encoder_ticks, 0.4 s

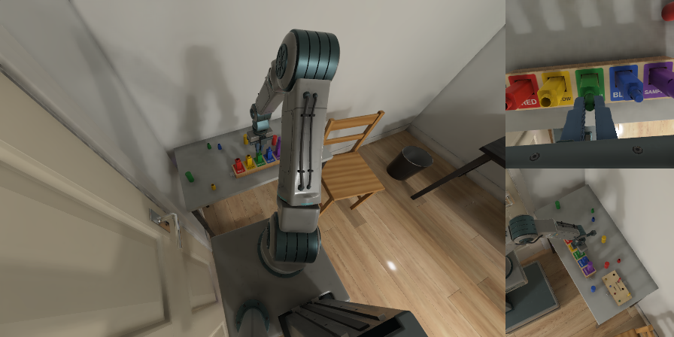R joints 22 34 13 113 -14 34 -3, 516 -87 124, 0 0 -100, 7 -100 0, 11. Torso joints 595. Base. Head -19 55. Camera -8 127 775, 54 -18 -82, -32 -95 0
2293,2439,2200,3339,1893,2430,2016,11,595,0,0,2048,1833,2678

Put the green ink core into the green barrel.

2301,2454,2210,3340,1871,2416,2034,9,594,0,0,2048,1833,2678
